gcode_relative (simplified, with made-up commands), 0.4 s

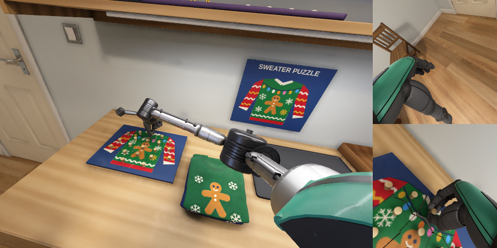R 698 -265 40, 4 -3 -100, 85 -52 5, 6, tips 15 36 124, 23 57 125, 6 57 125, -10 41 62, -21 40 55. L 300 520 166, 1 -1 -100, -91 -41 0, 96, tips 15 12 123, 21 -106 124, 4 -106 125, -13 -107 122, -28 -104 102. Base. Head -34 27. Camera 141 -51 495, 66 -50 -56, -55 -83 8

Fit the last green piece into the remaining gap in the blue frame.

T1 G91 G1 X-0.3 Y0.0 Z-4.6 A0.0 B0.0 C0.0 S1.8
